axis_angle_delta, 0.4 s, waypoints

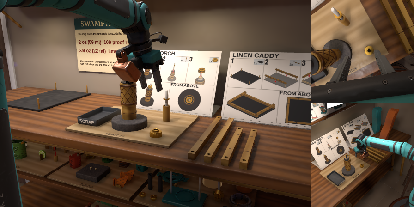R 657 -119 183, 26 -16 -95, -53 -85 0, 58. Camera -226 -294 364, 95 17 -26, 18 -98 -2

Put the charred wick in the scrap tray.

position: 4.0 7.2 8.5; rotation: -0.52 -0.85 0.03 21.1
